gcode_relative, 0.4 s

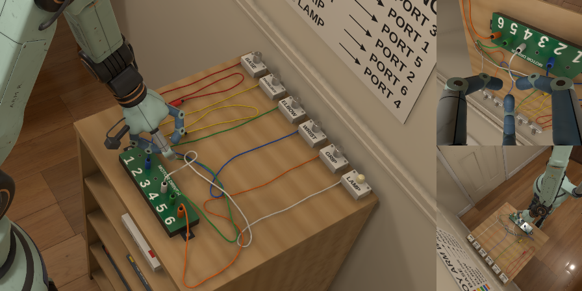R 373 44 123, 35 -41 -85, 26 91 -33, 24, tips 0 -20 133, 17 10 133, -17 10 132. Base. Camera -89 -635 1249, 39 46 -80, 84 -53 11

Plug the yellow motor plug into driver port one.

G91 G1 X32.6 Y27.5 Z6.2 A7.5 B12.3 C8.5 S24.2
